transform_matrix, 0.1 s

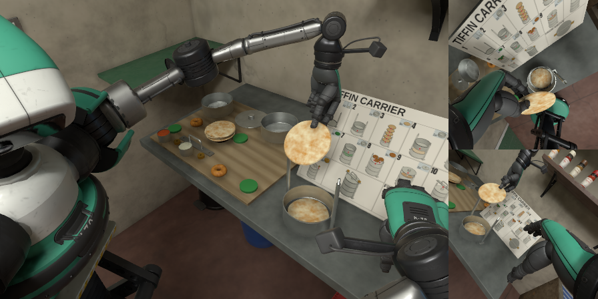R 651 38 279, 8 38 -92, 20 90 39, 96, tips 15 -12 123, 21 106 124, 4 106 125, -13 107 122, -28 104 102. L 560 338 283, -41 -58 -71, -40 -59 71, 2, tips 15 -38 124, 23 -54 125, 6 -55 124, -10 -43 56, -22 -42 51. Base. Camera 483 -313 706, -19 78 -60, 98 16 -10
right matrix: -0.977 0.196 0.083 0.651 0.213 0.901 0.377 0.038 -0.001 0.386 -0.922 0.279; gripper: 0.096; thumb: 0.015 -0.012 0.123; index: 0.021 0.106 0.124; middle: 0.004 0.106 0.125; ring: -0.013 0.107 0.122; little: -0.028 0.104 0.102
left matrix: 0.823 -0.397 -0.406 0.560 -0.568 -0.587 -0.577 0.338 -0.009 0.706 -0.708 0.283; gripper: 0.002; thumb: 0.015 -0.038 0.124; index: 0.023 -0.054 0.125; middle: 0.006 -0.055 0.124; ring: -0.010 -0.043 0.056; little: -0.022 -0.042 0.051
base: 0.000 0.000 0.000

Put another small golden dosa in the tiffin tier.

right matrix: -0.977 0.197 0.082 0.651 0.213 0.901 0.377 0.038 0.001 0.386 -0.923 0.278
left matrix: 0.828 -0.398 -0.395 0.572 -0.561 -0.591 -0.579 0.322 -0.003 0.702 -0.713 0.240; gripper: 0.000; thumb: 0.016 -0.048 0.121; index: 0.023 -0.050 0.124; middle: 0.006 -0.052 0.123; ring: -0.011 -0.043 0.056; little: -0.021 -0.041 0.052
base: 0.000 0.000 -0.001
